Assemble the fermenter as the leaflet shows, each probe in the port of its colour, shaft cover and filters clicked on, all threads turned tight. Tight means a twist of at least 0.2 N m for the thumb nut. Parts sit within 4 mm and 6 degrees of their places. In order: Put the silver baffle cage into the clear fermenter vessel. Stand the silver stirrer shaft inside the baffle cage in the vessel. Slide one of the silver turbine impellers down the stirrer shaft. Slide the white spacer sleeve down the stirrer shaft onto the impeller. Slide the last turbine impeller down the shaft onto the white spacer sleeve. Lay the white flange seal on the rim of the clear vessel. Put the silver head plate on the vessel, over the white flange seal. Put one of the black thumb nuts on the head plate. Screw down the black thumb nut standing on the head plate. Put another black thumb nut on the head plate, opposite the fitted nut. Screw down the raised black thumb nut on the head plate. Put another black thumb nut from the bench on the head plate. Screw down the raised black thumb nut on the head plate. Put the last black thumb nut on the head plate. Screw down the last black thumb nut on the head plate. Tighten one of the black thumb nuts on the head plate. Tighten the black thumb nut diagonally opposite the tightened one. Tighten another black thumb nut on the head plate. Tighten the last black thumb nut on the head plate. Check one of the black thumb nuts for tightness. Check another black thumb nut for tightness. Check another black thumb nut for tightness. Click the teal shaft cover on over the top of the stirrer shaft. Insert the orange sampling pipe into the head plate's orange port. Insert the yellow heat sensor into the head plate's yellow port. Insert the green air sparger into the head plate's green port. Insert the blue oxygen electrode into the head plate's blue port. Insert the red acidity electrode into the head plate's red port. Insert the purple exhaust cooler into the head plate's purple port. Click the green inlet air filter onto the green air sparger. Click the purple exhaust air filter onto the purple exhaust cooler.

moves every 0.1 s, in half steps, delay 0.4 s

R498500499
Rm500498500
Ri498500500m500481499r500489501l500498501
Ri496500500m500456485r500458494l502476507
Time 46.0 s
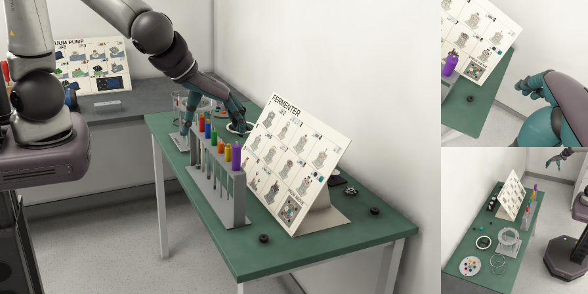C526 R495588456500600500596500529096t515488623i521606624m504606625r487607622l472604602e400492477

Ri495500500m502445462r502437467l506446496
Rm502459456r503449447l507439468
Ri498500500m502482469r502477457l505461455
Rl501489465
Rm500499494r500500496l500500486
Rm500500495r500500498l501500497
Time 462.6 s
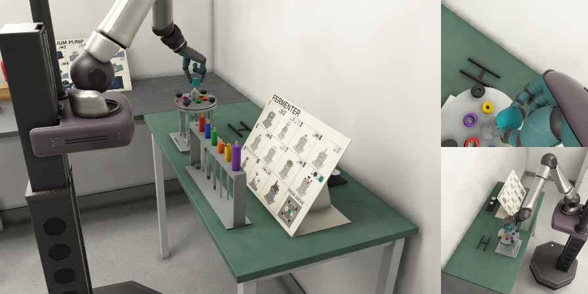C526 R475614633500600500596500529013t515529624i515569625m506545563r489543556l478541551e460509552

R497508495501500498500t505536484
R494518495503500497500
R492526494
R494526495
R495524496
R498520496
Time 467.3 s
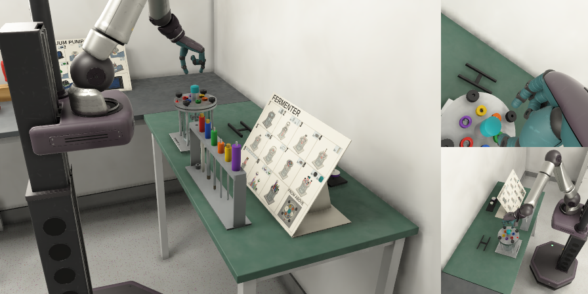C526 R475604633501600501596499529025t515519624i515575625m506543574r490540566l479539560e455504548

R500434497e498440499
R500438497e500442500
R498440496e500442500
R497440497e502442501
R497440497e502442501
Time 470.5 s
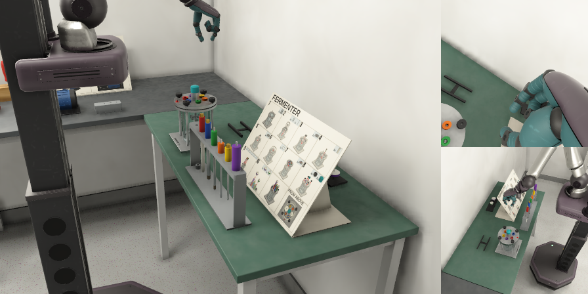C526 R490573613499600506593499536011t516528623i516566624m506543573r490540566l478539559e456459535

R534558365509488505500
R527558364509488505500
R518558362507488504500
R509556360507488504500
R501556361507488504500
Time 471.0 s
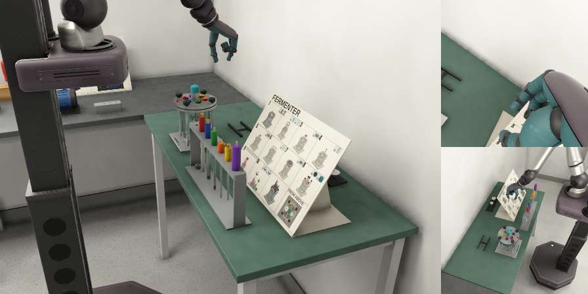C526 R502584589496599510590499543018t515524625i515570626m506543574r490540567l478539560e463464518

R493554360507490504500
R488554361507490504500
R483554360507490504500
R481554360507488504500
R481554363506488505500
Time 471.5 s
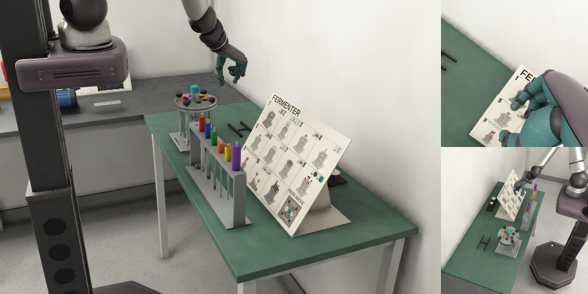C526 R506596563491598515586500550018t515524625i515570626m506543574r490540567l478539560e465476488

R480556370505490504500
R480558385505492504500
R485556418503494503500e469550456
R490550453
R492534481
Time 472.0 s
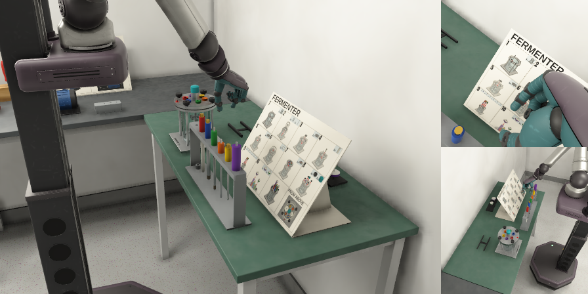C526 R504606536488597519582499557018t515524625i515570626m506543574r490540567l478539560e453489464

R497520495
hold
hold
hold
hold
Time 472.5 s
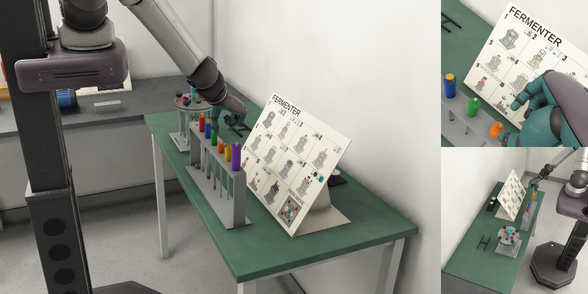C526 R501617520485597521580499560018t515524625i515570626m506543574r490540567l478539560e446499455

hold
hold
R496498505
hold
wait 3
R497514503
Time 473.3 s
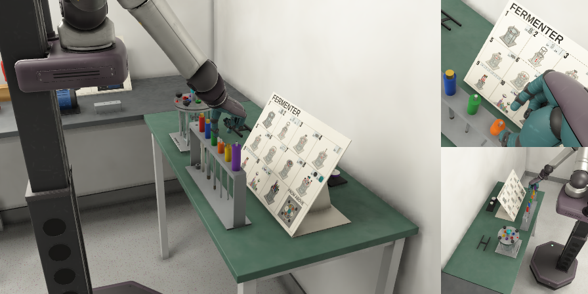C526 R501618520485597521580500560018t515524625i515570626m506543574r490540567l478539560e447500455

R496528505
R495540506
R493542505t500507500i500493500
R493540505
R495534503t500506500i500493500
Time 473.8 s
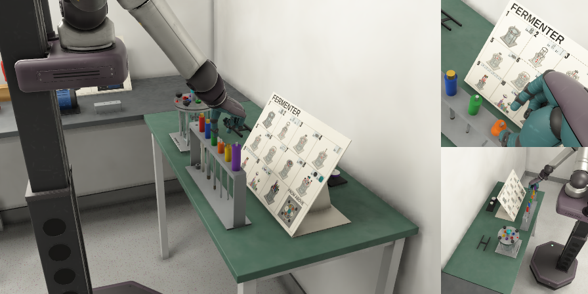C526 R501619521485597521580500560018t515524625i515570626m506543574r490540567l478539560e447500455

R496524505t500505500i501493500
R497512503t500505500i501493500
Rt500503499i501495499r500500499
Rt501509497i501491497m500500498r500500498l501500498
Rt501514495i502486494m500500497r500500497
